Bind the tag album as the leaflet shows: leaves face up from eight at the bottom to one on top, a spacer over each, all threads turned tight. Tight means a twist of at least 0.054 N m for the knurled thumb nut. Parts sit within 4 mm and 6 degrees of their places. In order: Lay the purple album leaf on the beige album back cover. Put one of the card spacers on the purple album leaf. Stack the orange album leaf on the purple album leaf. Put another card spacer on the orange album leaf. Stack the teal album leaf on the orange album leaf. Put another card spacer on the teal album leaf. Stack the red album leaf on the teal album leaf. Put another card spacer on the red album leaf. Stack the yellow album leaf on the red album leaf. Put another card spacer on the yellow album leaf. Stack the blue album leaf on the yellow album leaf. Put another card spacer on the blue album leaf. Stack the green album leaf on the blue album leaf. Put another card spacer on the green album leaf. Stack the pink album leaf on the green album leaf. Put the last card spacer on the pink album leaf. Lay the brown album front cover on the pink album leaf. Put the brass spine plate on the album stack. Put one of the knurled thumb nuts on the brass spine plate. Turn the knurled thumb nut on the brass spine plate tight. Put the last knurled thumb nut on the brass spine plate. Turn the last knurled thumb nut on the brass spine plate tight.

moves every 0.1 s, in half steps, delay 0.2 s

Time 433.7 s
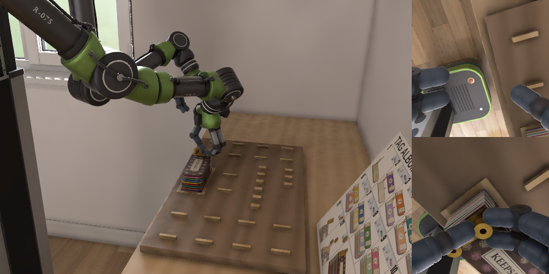C522 R503627533500600500570500429007t500487630i512511632m488511631e449552468 L491614590500600500585500447054t500536633i512465634m488465634e419577536

R498498499500556500500t500512492i500491495m500492495
R498498499500556500500t500510494i500492496m500493496
R498498499500556500500t500510493
R496498498501556498500t500511493i500493496m500491496
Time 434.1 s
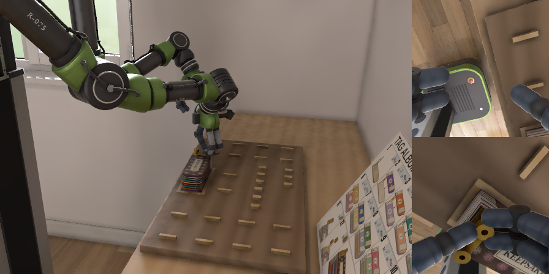C522 R503627533500600500547500412003t500489628i512509630m488510630e444557465 L491614590500600500585500447054t500536633i512465634m488465634e419577536

R497498496501556498500t500511492m500490495
R496498498501554498500t500511493
R496498498500492500500
hold
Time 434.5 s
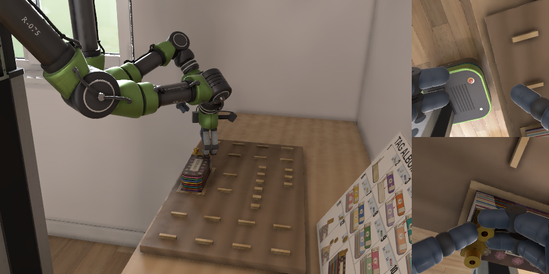C522 R504627533500600500519500402002t500490628i512507629m488511630e440561462 L491614590500600500585500447054t500536633i512465634m488465634e419577536

hold
hold
hold
R497498496501510498500
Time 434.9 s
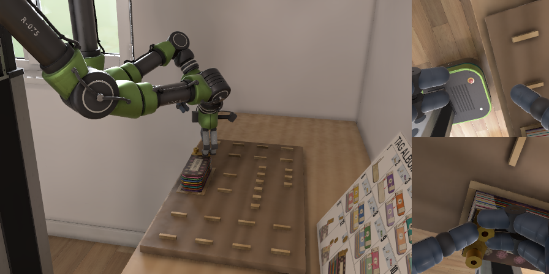C522 R503627534500600499521499402001t500490628i512506629m488511630e440561462 L491614590500600500585500447054t500536633i512465634m488465634e419577536

R497498496503520499500
R497500496503528499500
R497500496502528501500i500496498m500489494
R497500496500522500500
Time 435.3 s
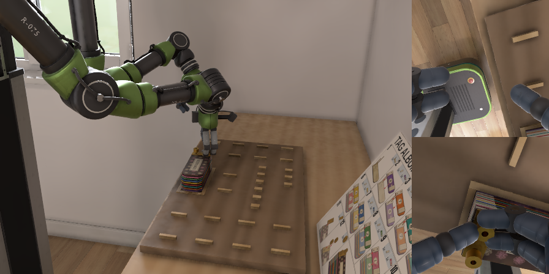C522 R503627533500600500519500402001t500490628i512506629m488510630e440561462 L491614590500600500585500447054t500536633i512465634m488465634e419577536

hold
hold
hold
hold
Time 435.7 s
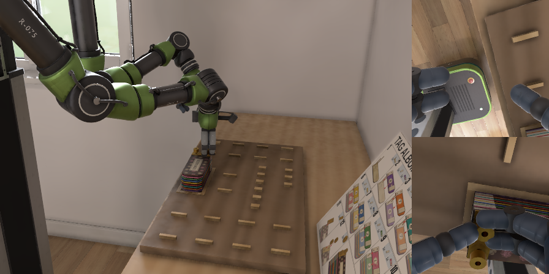C522 R504627533500600500507500400001t500490628i512505628m488511630e438562461 L491614590500600500585500447054t500536633i512465634m488465634e419577536

hold
Rt500506497i500499499m500494497
R497500496500504500500t500501500i500499500m500499500
Rt500499500i500502500m500501500
Rt500498499i500503500m500502500
R495498497501498498500t500497499i500505500m500503500
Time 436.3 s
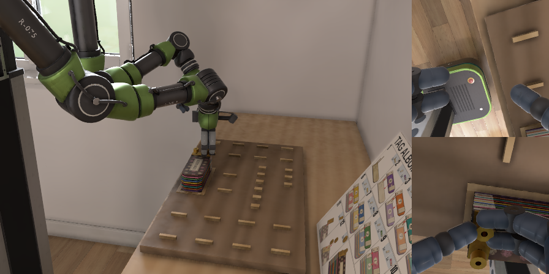C522 R504627533500600500505500400003t500489629i512506629m488512631e438562461 L491614590500600500585500447054t500536633i512465634m488465634e419577536

R495494497501494498500t500501499i500501500m500499500
R496484498t500492500i500512501m500508500
R496472498t500481501i500521501m500516500
R494444490t500479500i500523500m500516500
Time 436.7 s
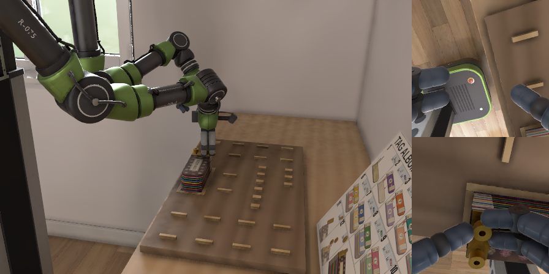C522 R504627533500600500506500400008t500486628i512509629m488513630e438562461 L491614590500600500585500447054t500536633i512465634m488465634e419577536

R489418478t500489500i500515500
R475402453i500505500
R463404424t500501501i500500501
R445428390
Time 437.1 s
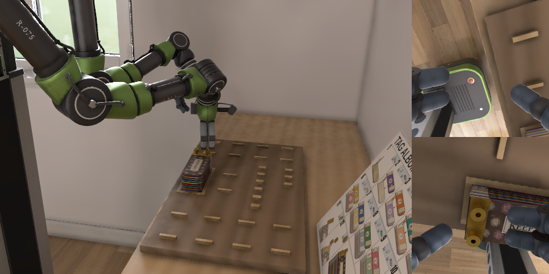C522 R503618532501600500507500400046t500467629i512531630m488529631e437563460 L491614590500600500585500447054t500536633i512465634m488465634e419577536

R434452368499500502500
R431476365
R438488377
R452496407
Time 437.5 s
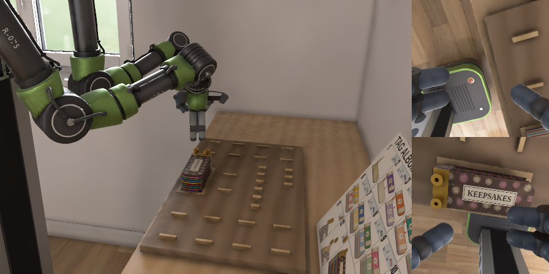C522 R495607516501600501507501400046t500468630i512531631m488530631e428570450 L491614590500600500585500447054t500536633i512465634m488465634e419577536

R467498438
R482500466
R490500484
hold
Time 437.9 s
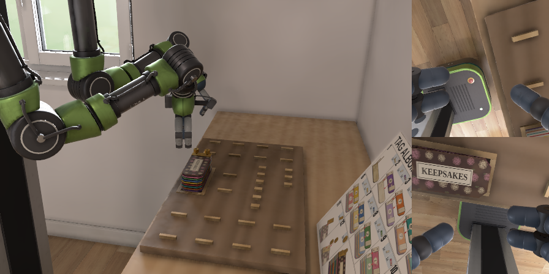C522 R488606502501600501507500400045t500468630i512531631m488530631e418574441 L490614590500600500585500447054t500536633i512465634m488465634e419577537

hold
hold
hold
hold
